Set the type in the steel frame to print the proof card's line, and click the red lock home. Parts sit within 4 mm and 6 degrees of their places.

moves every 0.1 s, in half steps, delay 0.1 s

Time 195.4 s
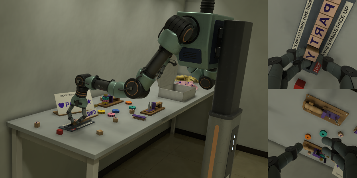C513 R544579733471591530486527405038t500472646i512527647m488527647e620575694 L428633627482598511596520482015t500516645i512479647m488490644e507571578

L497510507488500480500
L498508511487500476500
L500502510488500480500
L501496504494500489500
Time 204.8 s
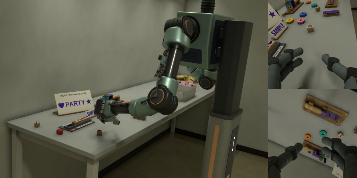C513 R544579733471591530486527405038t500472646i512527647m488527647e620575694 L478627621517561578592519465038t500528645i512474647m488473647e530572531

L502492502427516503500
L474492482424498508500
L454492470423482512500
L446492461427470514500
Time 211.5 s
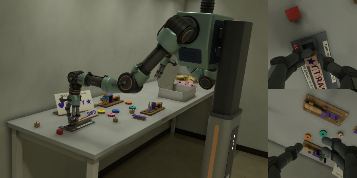C513 R544579733471591530486527405038t500472646i512527647m488527647e620575694 L423631624489599507435487575015t500517645i512491644m488480647e499566580

L506508497500500498500t500493498m500513496
L500508502494500489500
L497510507488500480500
L498508511487500476500
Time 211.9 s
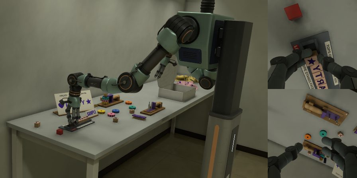C513 R544579733471591530486527405038t500472646i512527647m488527647e620575694 L423634624494600505435493575015t500518645i512491644m488480647e495561585

L500502510490500479500
L501498506494500489500
hold
hold
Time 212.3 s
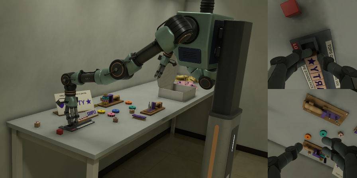C513 R544579733471591530486527405038t500472646i512527647m488527647e620575694 L423635625506600498435506575015t500518645i512491644m488480647e488552592

hold
hold
Lt500494498m500509497
L502498500t500498499m500503499
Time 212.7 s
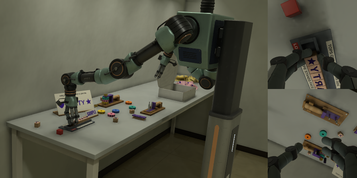C513 R544579733471591530486527405038t500472646i512527647m488527647e620575694 L423635625506600498435505575015t500518645i512491644m488480647e488552592

Lt500501500i500499500m500499500
L504496499t500502500i500498500m500498500
L504492499t500504500i500496500m500497500
L504488497t500504500i500495500m500496500
L502476498t500508500i500487502m500494500
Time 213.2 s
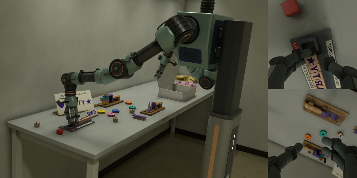C513 R544579733471591530486527405038t500472646i512527647m488527647e620575694 L423634626506600498435505575021t500521645i512489644m488477647e488553591

L501466494i500487502m500496499
L494450481i500489502
L487444464500498502500
L476460437501496504500i500496501
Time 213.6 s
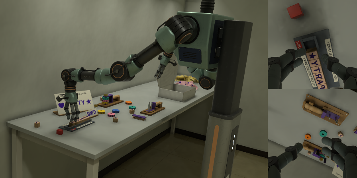C513 R544579733471591530486527405038t500472646i512527647m488527647e620575694 L422626623505600498434505575036t500528645i512476646m488473646e489556587

L468482414501494506500
L465498413503496506500
L469504422503496506500
L480508447
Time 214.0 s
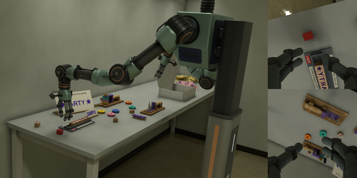C513 R544579733471591530486527405038t500472646i512527647m488527647e620575694 L415623607501600500432501573038t500528645i512473646m488473646e487557575

L491508471500498502500
L498504490
hold
hold
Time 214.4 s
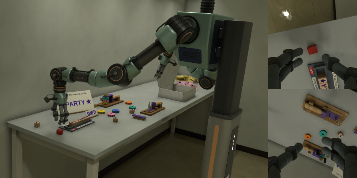C513 R544579733471591530486527405038t500472646i512527647m488527647e620575694 L413625601500600500431500572038t500528645i512473646m488473646e487556573

L502498500
L502500500
L502504500500498500500
L502510500500496500500
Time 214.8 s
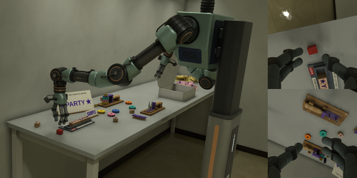C513 R544579733471591530486527405038t500472646i512527647m488527647e620575694 L413626601500600500430500572038t500528645i512473646m488473646e487556573

L502522498500494502500
L502536498498494502500
L502544498
L502542500500498500500t500496500i500504500m500503500
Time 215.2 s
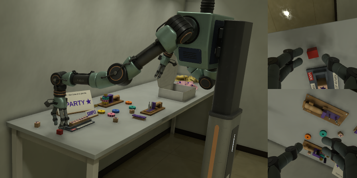C513 R544579733471591530486527405038t500472646i512527647m488527647e620575694 L413633601500600500428500569038t500528645i512473646m488473646e486555575

L502530500t500489500i500511500m500511500
L502514500
L502504500t500498500i500501500m500501500
L502500500t500496498i500503499m500503499
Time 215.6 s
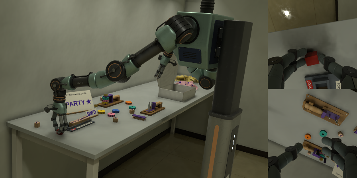C513 R544579733471591530486527405038t500472646i512527647m488527647e620575694 L412637601500600500428500569022t500520646i512482646m488479647e484553578

Lt500492497i500505498m500506498
Lt500490497i500508498m500508498
Lm500508498
Lm500509498
